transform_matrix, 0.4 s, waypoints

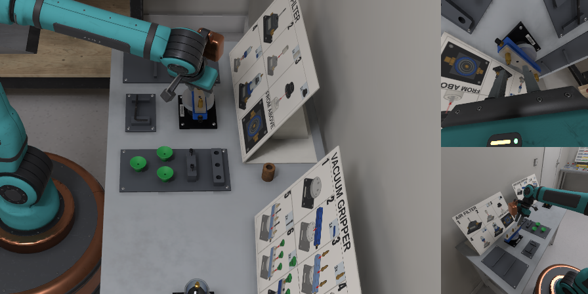R 537 -47 141, 24 39 -89, -84 55 1, 34. Camera 343 -1339 1370, 13 66 -74, 99 -12 7
matrix: -0.491 -0.836 0.245 0.537 -0.741 0.549 0.388 -0.047 -0.459 0.009 -0.889 0.141; gripper: 0.034

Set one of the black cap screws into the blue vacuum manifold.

matrix: -0.842 -0.491 0.223 0.528 -0.473 0.871 0.133 -0.092 -0.260 0.006 -0.966 0.138; gripper: 0.031
